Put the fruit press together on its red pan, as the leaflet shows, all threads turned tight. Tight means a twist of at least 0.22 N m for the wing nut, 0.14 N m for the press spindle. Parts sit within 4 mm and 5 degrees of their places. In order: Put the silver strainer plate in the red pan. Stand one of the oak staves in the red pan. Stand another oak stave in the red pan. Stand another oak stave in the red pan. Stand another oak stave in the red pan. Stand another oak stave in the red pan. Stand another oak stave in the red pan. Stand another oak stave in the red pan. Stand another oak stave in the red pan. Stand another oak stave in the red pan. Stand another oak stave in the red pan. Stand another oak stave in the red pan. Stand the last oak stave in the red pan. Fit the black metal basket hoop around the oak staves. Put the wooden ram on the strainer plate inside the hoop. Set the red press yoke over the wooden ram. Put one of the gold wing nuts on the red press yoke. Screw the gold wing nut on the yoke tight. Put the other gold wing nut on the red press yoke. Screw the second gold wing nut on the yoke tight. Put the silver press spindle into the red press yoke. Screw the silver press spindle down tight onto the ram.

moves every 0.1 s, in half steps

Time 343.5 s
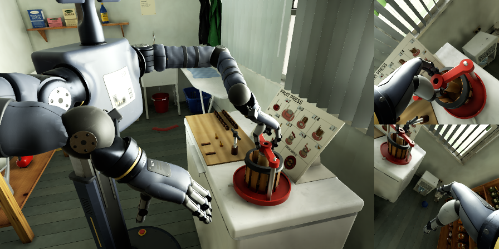C527 R490583326500600500599500517096t515488623i521606624m504606625r487607622l472604602e391515302 L566613424500600500400500497033t515478624i524431625m505430625r490457556l478458551e532548503

Lt500501500i500499500m500499500
L498502501t500502500i500498500m500498500
L498500501t500502500i500497500m500497500
L500498500t500503500i500496500m500496500
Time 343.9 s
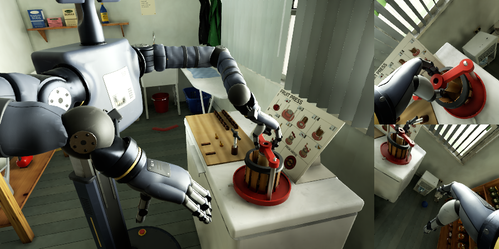C527 R490583326500600500599500517096t515488623i521606624m504606625r487607622l472604602e391515302 L566613424500600500400500497038t515481624i524428625m505427626r490457556l478458551e532548503

L500496500t500506500i500492500m500493500r500501502l500501501
L498492501t500504500i500494500r500502506l501502505
L497480503500498500500i500497500m501497500r500502504l500502504
L498466511r500503504l501502506e498474513
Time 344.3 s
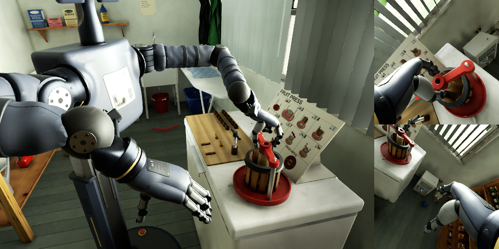C527 R490583326500600500599500517096t515488623i521606624m504606625r487607622l472604602e391515302 L566609425500600500400500496049t515485624i524422625m506421626r490459560l478460555e531547503

L488460540r500501505e490470539
L476462572500496500500l501500504
L468476591t500499500l500500502
L468490600501496502500r500500502
